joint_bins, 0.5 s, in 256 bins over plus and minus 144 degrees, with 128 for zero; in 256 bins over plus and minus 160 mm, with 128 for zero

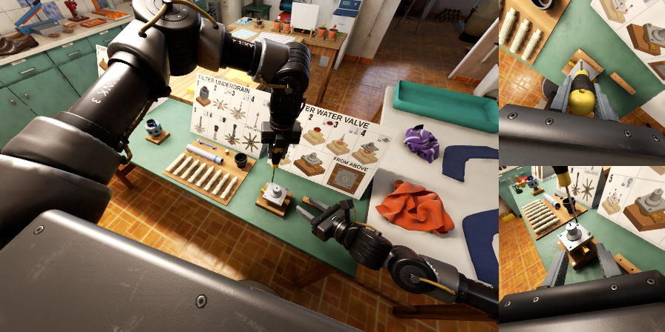R joints 43 45 -92 123 11 -31 -131, 449 -65 132, 55 72 -42, 79 -61 0, 46. L joints 105 7 -112 88 -70 15 8, 542 71 237, 0 0 -100, 29 -96 0, 33. Torso joints 817. Base. Camera 121 23 706, 58 20 -79, 32 -95 0

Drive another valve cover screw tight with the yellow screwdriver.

128 128 128 128 128 128 128 108 128 128 128 130 129 128 186 1 128 128 128 128
